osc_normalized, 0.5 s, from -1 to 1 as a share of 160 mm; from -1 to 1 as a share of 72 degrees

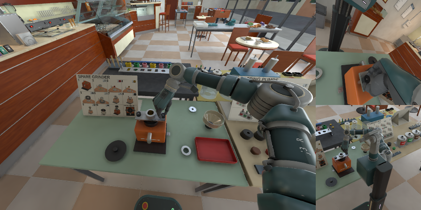R 482 13 201, -1 0 -100, -74 67 1, 10, tips 15 30 124, 15 64 125, 7 45 63, -10 43 56, -22 41 51. Base. Head 6 46. Camera 135 5 633, 69 7 -72, 10 -99 0

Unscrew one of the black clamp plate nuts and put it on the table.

[0.001, -0.003, 0.001, 0.009, -0.001, 0.814, 1.00, 0.000, 0.000, 0.000, 0.000, 0.000, 0.000, 0.000, 0.000, 0.000, 0.000, 0.000, 0.000, 0.000, 0.000, 0.000, 0.000, 0.000, 0.000, 0.000, 0.000]
